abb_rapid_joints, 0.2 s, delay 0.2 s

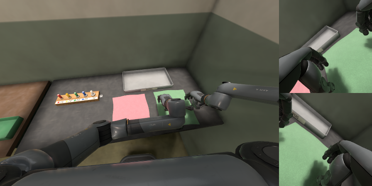R joints 43 103 -79 114 -138 17 -119, 457 -381 868, 8 1 -100, 100 5 8, 46, tips 17 15 123, 26 78 125, 6 78 125, -15 78 121. L joints 39 -5 -75 83 -5 -93 87, 443 -202 873, 7 1 -100, -100 -3 -7, 47, tips 17 -15 124, 26 -78 125, 6 -78 125, -15 -78 121. Torso joints 699. Base. Camera 124 -6 1445, 60 -5 -80, -8 -100 0
T_ROB_R: MoveAbsJ [43.3,103.2,-78.7,113.8,-137.6,17.1,-119.3], vmax, fine, tool0;
T_ROB_R: g_MoveTo 46.0;
T_ROB_R: Set_thumb [16.8,15.3,123.4];
T_ROB_R: Set_index [26.4,78.0,125.0];
T_ROB_R: Set_middle [5.6,77.6,124.9];
T_ROB_R: Set_ring [-15.4,78.0,121.4];
T_ROB_L: MoveAbsJ [39.1,-5.5,-75.1,83.1,-5.3,-92.9,86.9], vmax, fine, tool0;
T_ROB_L: g_MoveTo 46.5;
T_ROB_L: Set_thumb [16.9,-15.2,123.8];
T_ROB_L: Set_index [26.4,-78.2,124.9];
T_ROB_L: Set_middle [5.6,-78.1,124.6];
T_ROB_L: Set_ring [-15.4,-78.2,120.9];
Set_torso [698.5];
Set_base [0.0,0.0,0.0];

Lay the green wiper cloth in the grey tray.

T_ROB_R: MoveAbsJ [42.8,102.0,-78.8,112.5,-138.0,17.1,-119.0], vmax, fine, tool0;
T_ROB_R: Set_thumb [16.9,15.2,123.4];
T_ROB_R: Set_index [26.0,78.1,125.0];
T_ROB_R: Set_middle [5.6,77.1,124.9];
T_ROB_R: Set_ring [-15.5,77.6,121.4];
T_ROB_L: MoveAbsJ [39.7,-5.1,-76.3,82.1,-4.5,-91.7,88.1], vmax, fine, tool0;
T_ROB_L: g_MoveTo 47.0;
T_ROB_L: Set_thumb [16.4,-14.5,123.2];
T_ROB_L: Set_index [26.1,-78.3,124.9];
T_ROB_L: Set_middle [5.6,-78.5,124.5];
T_ROB_L: Set_ring [-15.5,-78.3,120.9];
